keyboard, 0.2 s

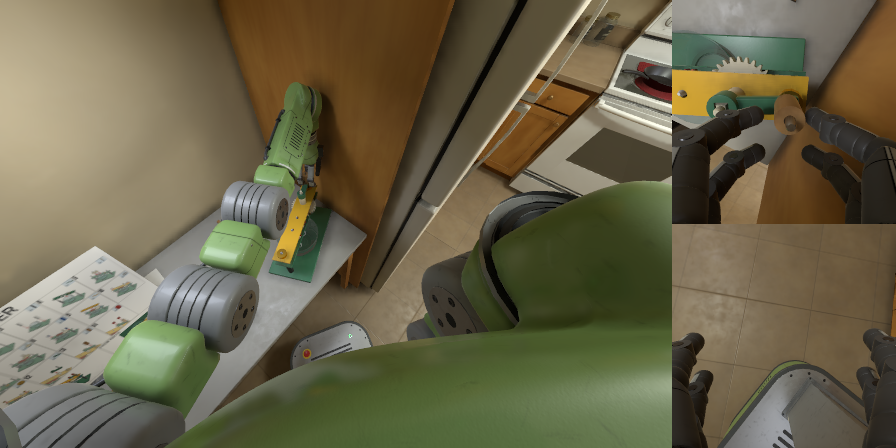R 313 1095 -170, 37 88 -29, -49 -8 -87, 126, tips 18 -74 147, 18 74 147, -18 74 147, -18 -74 147. L -88 578 515, -3 100 -4, 21 5 98, 33, tips 18 24 147, 18 -25 146, -18 -24 147, -18 24 146. Base. Head -20 60. Camera 1660, 0 87 50, 100 0 0

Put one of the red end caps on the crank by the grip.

L> r5 x1
